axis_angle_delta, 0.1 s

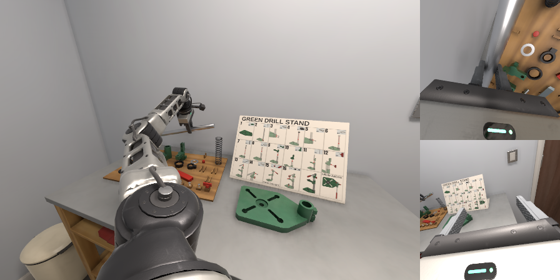R 469 -61 286, 58 81 -9, 81 -58 0, 110. L 196 827 180, 24 42 -88, -42 -77 -48, 24. Base. Head 72 20. Camera 69 89 388, 29 89 -34, 95 -31 0

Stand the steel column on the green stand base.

right position: 0.0 -0.1 0.0
left position: 0.8 -4.5 2.9; rotation: 0.26 -0.91 -0.33 8.3; gripper: 0.0
base: 0.0 0.0 0.0
head: -0.1 0.0
